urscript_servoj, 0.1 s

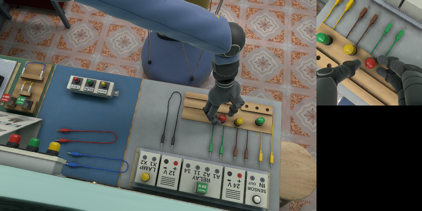R joints 113 7 -116 111 -54 -6 -102, 700 175 49, 29 19 -94, 42 -90 -5, 36, tips 0 -30 177, 15 28 178, -15 28 178. Torso joints 574. Base. Camera 1008 -26 949, -34 -5 -94, -9 100 -2
servoj([1.9658, 0.1253, -2.0171, 1.9326, -0.9476, -0.1006, -1.7858])
rq_move(195)
set_thumb([0.000, -0.030, 0.177])
set_index([0.015, 0.028, 0.178])
set_middle([-0.015, 0.028, 0.178])
set_torso([0.574])
set_base([0.000, 0.000, 0.0000])

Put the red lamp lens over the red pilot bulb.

servoj([1.9516, 0.1218, -2.0252, 1.9259, -0.9399, -0.1171, -1.7925])
rq_move(194)
set_thumb([0.000, -0.031, 0.177])
set_base([0.000, 0.000, -0.0001])
